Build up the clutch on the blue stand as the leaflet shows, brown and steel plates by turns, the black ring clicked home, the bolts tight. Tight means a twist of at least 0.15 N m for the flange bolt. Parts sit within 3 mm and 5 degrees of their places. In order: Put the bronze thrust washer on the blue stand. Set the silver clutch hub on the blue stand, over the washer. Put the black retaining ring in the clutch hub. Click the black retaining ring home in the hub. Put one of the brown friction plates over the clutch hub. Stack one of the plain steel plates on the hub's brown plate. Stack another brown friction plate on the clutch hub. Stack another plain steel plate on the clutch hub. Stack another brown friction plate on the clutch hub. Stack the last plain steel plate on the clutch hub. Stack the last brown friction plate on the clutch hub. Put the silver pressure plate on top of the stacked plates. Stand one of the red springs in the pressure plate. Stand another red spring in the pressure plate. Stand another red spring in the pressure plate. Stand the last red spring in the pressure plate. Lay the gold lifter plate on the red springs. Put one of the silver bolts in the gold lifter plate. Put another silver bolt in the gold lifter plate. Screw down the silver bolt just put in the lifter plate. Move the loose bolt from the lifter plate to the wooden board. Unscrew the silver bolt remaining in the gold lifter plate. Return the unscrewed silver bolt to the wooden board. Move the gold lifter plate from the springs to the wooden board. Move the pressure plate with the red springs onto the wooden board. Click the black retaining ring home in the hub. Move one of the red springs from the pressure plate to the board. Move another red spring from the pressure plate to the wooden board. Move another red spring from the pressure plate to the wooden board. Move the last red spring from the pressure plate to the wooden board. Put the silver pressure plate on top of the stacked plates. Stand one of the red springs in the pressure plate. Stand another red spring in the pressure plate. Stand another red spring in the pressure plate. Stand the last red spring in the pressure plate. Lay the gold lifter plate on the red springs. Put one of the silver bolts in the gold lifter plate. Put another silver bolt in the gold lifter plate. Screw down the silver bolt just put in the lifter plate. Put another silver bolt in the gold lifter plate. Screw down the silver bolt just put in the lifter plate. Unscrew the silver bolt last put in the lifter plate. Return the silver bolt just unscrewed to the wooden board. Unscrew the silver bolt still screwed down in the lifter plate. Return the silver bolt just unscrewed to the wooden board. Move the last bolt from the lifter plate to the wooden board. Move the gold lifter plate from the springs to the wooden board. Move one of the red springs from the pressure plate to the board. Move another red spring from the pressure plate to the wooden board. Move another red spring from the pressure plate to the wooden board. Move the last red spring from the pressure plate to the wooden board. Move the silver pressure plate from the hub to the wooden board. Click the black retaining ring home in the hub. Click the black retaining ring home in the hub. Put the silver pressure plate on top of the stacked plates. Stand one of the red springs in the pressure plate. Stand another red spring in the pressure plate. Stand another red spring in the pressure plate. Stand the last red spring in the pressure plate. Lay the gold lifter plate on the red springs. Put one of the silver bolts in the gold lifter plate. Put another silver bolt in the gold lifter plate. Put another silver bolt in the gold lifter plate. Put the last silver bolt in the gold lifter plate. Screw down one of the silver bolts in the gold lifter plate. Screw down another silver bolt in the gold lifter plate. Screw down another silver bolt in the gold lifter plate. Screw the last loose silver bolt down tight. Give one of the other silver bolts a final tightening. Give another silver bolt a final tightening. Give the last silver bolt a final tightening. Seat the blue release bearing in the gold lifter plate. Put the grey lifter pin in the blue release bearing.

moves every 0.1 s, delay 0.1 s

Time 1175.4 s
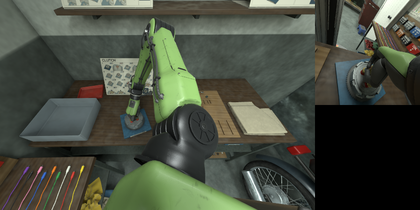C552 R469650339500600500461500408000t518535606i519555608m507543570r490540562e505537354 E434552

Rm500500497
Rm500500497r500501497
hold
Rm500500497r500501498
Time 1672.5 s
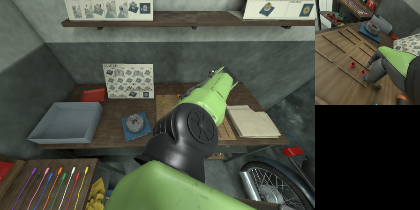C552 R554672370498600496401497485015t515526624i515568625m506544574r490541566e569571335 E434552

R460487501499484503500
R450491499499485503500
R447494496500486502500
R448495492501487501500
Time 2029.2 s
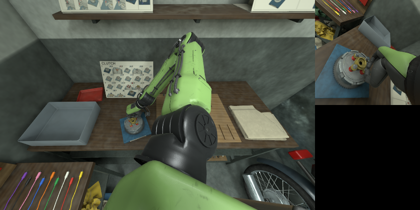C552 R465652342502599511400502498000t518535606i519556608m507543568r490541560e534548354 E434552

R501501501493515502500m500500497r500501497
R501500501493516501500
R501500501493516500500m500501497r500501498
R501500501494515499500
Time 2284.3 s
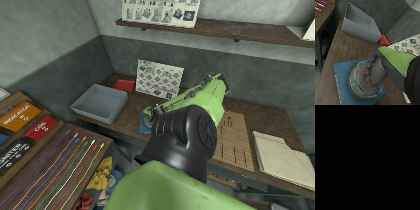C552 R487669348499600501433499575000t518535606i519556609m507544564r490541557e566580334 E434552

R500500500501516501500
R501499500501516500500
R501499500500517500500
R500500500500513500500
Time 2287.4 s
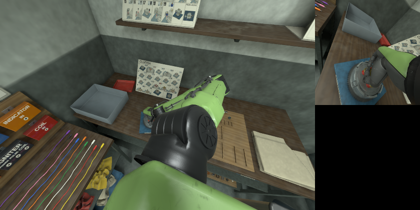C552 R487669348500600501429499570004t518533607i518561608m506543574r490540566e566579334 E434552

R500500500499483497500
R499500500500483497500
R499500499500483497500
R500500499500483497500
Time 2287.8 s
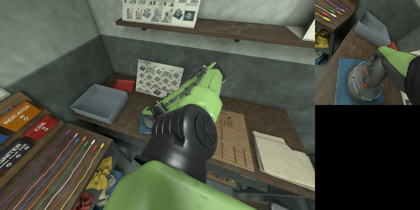C552 R487669348504600501413503549004t518533607i518561608m506543574r490540566e560570341 E434552

R500500500500483496500
R499499500500487497500
R499500500500494499500
hold
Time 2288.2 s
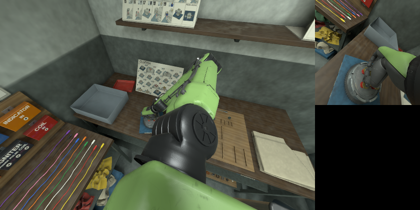C552 R487669348508600502405507530004t518533607i518561608m506543574r490540566e554563346 E434552

hold
Rt500504500i500495500
hold
Rt500504500i500495500
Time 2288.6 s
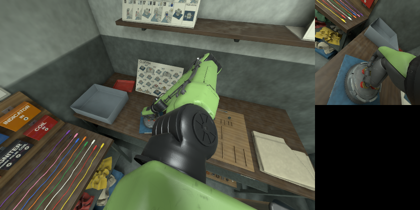C552 R487669348508600502405507530001t518535607i518559608m506543574r490540566e554563346 E434552

Rt500498500i501495500
Rt500500498i500497498r500500499
Rt501503497i501496497m500500497r500500498
Rr500500497
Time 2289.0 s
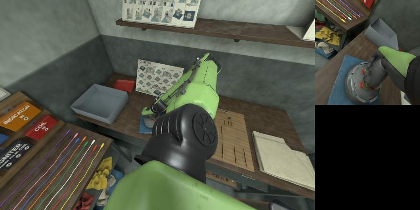C552 R487669348508600502405507530001t517534606i518556608m506543574r490540566e554563346 E434552

Rt500506498i501494497m500500497r500500497
R500500499500504500500m500500497r500500497
R500500500500510501500t500507498i501493497m500500497r500500497
R501500500500514503500t501507497i502492496m500500497r500500497
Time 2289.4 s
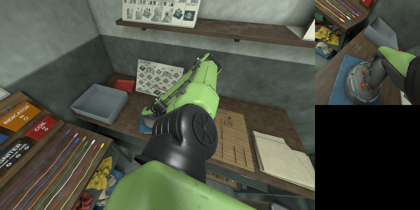C552 R487669348508600502406507534000t517535606i518557608m507543570r490540562e554563346 E434552

R501500500500516504500i502492495m500500497r500500497
R501500500500516503500t501508497m500500497r500501497
R501501500500516503500
R500501500500516503500m500500497r500501498
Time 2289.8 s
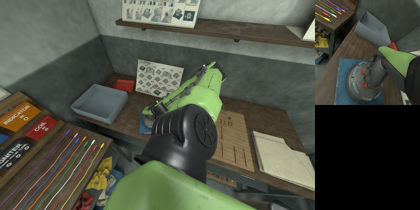C552 R487669348503600500416502554000t517535606i519557609m507543566r490541558e560569342 E434552

R500500500501516503500
R500501500501516502500
R500500500501516502500i501491495m500501499r500501499
R500500500501516501500
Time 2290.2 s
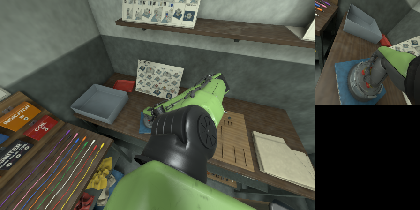C552 R487669348499600501431499573000t517535606i519557609m507544564r490541557e565578335 E434552

R500500500501516501500
R501500500501516501500
R501500500501516500500
R500500500500512500500
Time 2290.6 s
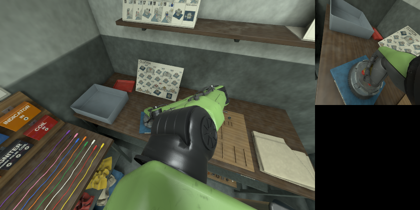C552 R488669348499600502451497587000t518536606i519557609m507544563r490542556e568588328 E434552

hold
R500500501500501500500
hold
hold
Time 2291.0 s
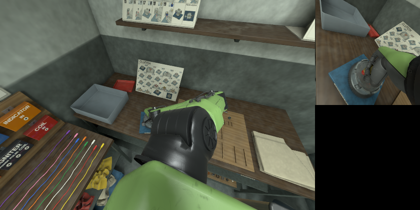C552 R488669348499600503458497591000t518536606i519557609m507544563r490542556e568593324 E434552

Rt501506497i501491493m500501499r500501500
hold
hold
Rt500503499i501495498
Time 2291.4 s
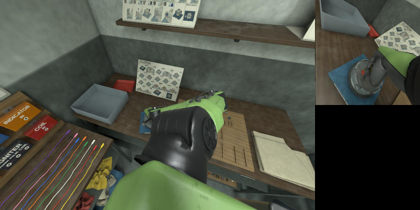C552 R488669348499600503458497591000t519536606i518556608m507545562r490543556e568593324 E434552

Rt499500500i500500501m500499501r500499500
Rt499499500i500502501
Rt499497500i500504500
Rt500496500i500504500
Rt500498500i500504499m500500503r500499503
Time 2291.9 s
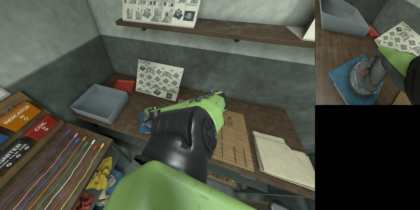C552 R488669348499600503458497591001t518535606i518558609m507544563r490542556e568593324 E434552

Rm500500506r500499505
Rt499500500m500500506r500499506
Rm500500506r500499506
Rm500499505r500499505
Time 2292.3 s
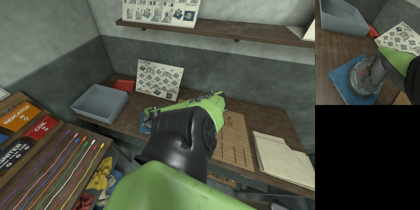C552 R488669348499600503458497591005t518533606i518562608m507544568r490541561e568593324 E434552

Rm500499504
Rr500500502
Ri499499500
hold
R500500499500499500500
R500500500500494500500
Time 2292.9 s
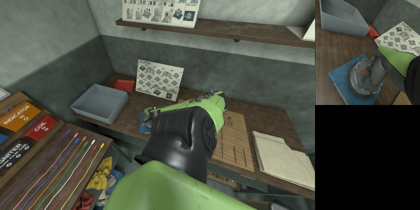C552 R488669348499600503458497591005t517533606i518562608m507543574r490540566e568593324 E434552

R500500500500489500500
R500500500499487500500
R499500500499486500500
R499500500499486499500
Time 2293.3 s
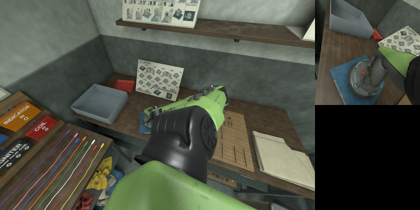C552 R488669348498600502446497584005t517533606i518561608m507543574r490540566e568586329 E434552

R499500499499487499500
R500500499499492499500
hold
R500500500500500500500
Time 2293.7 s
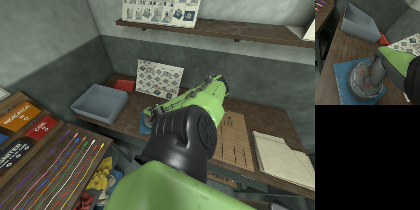C552 R487669348499600501432499573005t517533606i518561608m507543574r490540566e566579334 E434552

Rt500504501i500496500
Ri501495500
Rt500504500i501495500
Rt500501500i501495500
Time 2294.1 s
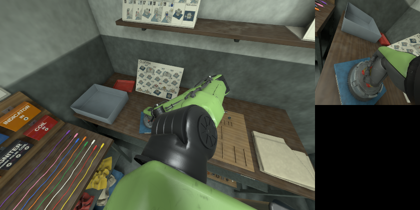C552 R487669348499600501432499573001t517535607i518558608m507543574r490540566e566579334 E434552

Rt500499499i500498499
Rt501502497i501496497m500500499r500500498
Rt501504497i501496497m500500497r500500497
Rt500503498i500498498
Rt500505498i500496498m500500497r500500497
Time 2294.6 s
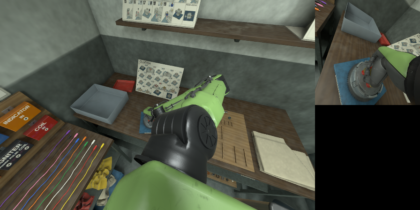C552 R487669348499600501432499573000t518535606i519556608m507543572r490540564e566579334 E434552

Ri500495498m500500497r500500497
Rt501506498i501494498m500500497
R500500500500504500500t501505498m500500497r500500497
R501500500501508501500t501503499i501497499m500500497
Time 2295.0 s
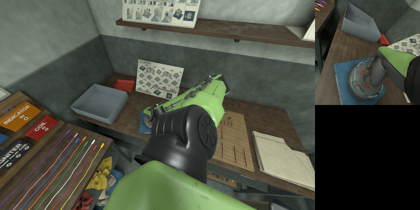C552 R487669348499600501432499574000t517535606i519556608m507543568r490540561e566579334 E434552

R501500499501509501500t501504498i501496498m500500497r500501498
R501500499501509501500m500501498
R500500500500509501500t501504498m500501498r500501499
R500500500501509500500t501505497i501495497r500501498
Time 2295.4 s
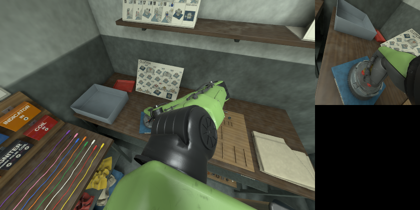C552 R488669348498600502443498582000t517535606i519556608m507544565r490541558e568584330 E434552

R500500500501509500500t501506497i501494497m500501498
R501500499500509500500t500503498i500496498r500501499
Rt500504498
R500500500500502500500t501504498i501495497r499501499
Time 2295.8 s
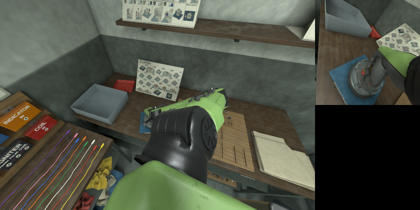C552 R488669348498600502454497589000t518536606i519556608m507545563r490542557e568590326 E434552

Rt501505498i501494497
Rt501506497i501493496
Rt501505498i501494497
Rt501506497
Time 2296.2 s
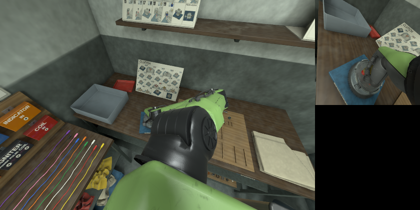C552 R488669348498600502455497589000t518535606i519556608m507545563r489543556e568591326 E434552

Rt501507497i502492496
Rt500506497i501493496
Rt500503499i500496498
Rt500501499i500499499
Rt500499500i500501500
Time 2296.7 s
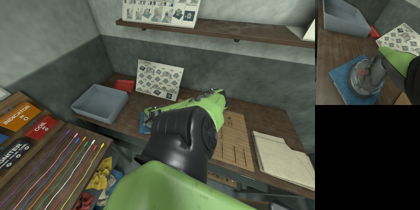C552 R488669348498600502455497589000t518535606i519556608m507545563r489543556e568591326 E434552

Rt500498500i500502500
Rt500496501i499504500
Rt500498500i500503500
Ri500503500m500499505r500498504
Ri500502500m500498507r501497506
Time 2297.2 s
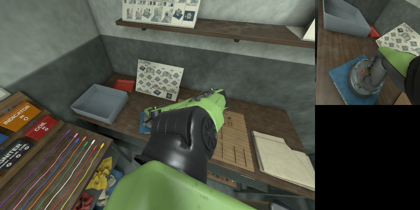C552 R488669348498600502455497589005t518533606i518560608m507545563r489543556e568591326 E434552

Rm500498507r501498508
Rm500500506
Rm500500504r500500504
Rm500501503
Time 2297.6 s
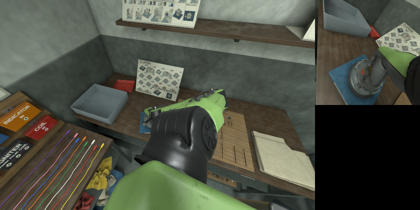C552 R488669348498600502455497589004t518533606i518561608m507543571r490540563e568591326 E434552

Rr500500502
hold
hold
R500500500500493500500
R499500500500487500500
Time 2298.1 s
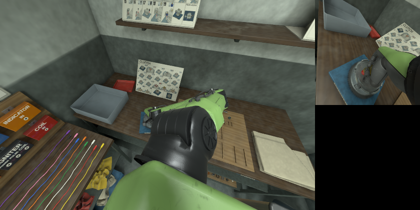C552 R488669348498600502454497589005t518533606i518562608m507544574r490540566e568591326 E434552

R500501500499485499500
R500501499499485499500
R499500499499484499500
R499500500499484498500
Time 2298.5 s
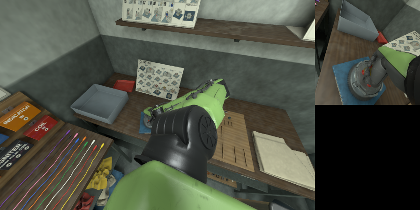C552 R488669348499600501435499576005t518533606i518562608m507544574r490540566e567582332 E434552

R500500500499484498500
R499500499499485498500
R500500500500485497500
R500500500500484497500
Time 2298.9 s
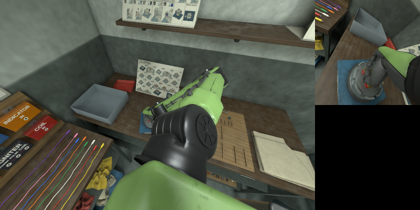C552 R487669348502600500419501558005t518533606i518562608m507544574r490540566e563573339 E434552

R499500499500484497500
R499499500500485497500
R499499500500485497500
R500500500500486497500
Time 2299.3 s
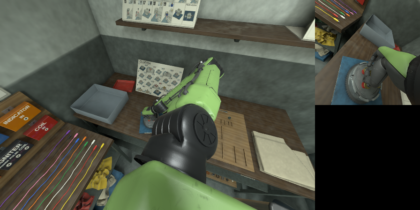C552 R487669348506600502408505538005t518533606i518562608m507544574r490540566e557566344 E434552

R500500499500491498500
hold
hold
R500500500t500504500i500496500
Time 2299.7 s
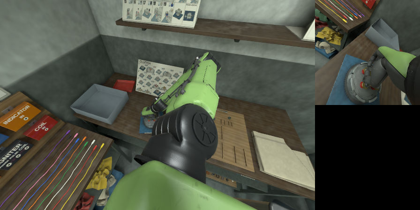C552 R487669348508600502404507527005t518533606i518562608m507544574r490540566e553562347 E434552

Ri500495500
Ri500495500
Rt500498500i501495500
Ri500499499
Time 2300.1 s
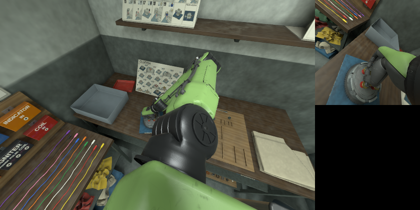C552 R487669348508600502404507527000t518536606i518557608m507544574r490540566e553562347 E434552

Rt500501499i500497498r500500499
Rt501504498i501496497m500500497r500500497
Rt500505498i501495497
Rt500505498i501494497m500500497r500500497
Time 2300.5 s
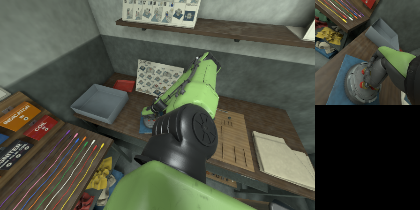C552 R487669348508600502404507527000t518535606i519556608m507544572r490541564e553562347 E434552

Rt500506498i501493497m500500497r500500497
Rt501507497i502492496m500500497
R500500500500504501500t501506497m500500497r500500497
R501501500500508501500t501507497m500500497r500500497
